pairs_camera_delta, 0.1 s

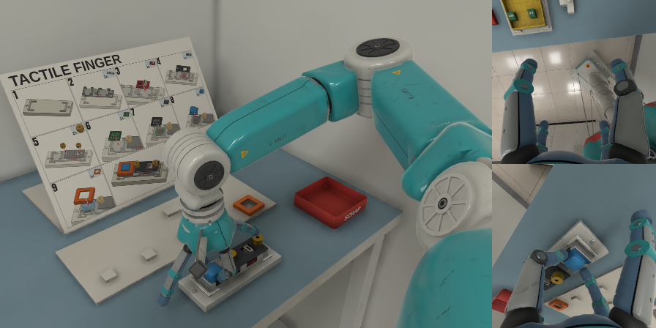R -52 163 691, 5 78 62, -69 -43 59, 30, tips 0 -21 123, 93 0 111, 0 22 124, -93 0 111. L -205 172 235, -4 86 51, 14 -50 85, 126, tips 0 73 123, 73 0 123, 0 -73 123, -73 0 123. Camera 536, 4 -86 -51

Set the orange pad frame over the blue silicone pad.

R: position x=+0 y=-5 z=-2 grip=+1 thumb thumb_x=+0 thumb_y=+0 thumb_z=+0 index index_x=+3 index_y=+0 index_z=-2 middle middle_x=+0 middle_y=-1 middle_z=+0 ring ring_x=-3 ring_y=+0 ring_z=-2 | L: position x=+0 y=+0 z=+0 rotation rx=+0.0 ry=+0.1 rz=+0.0
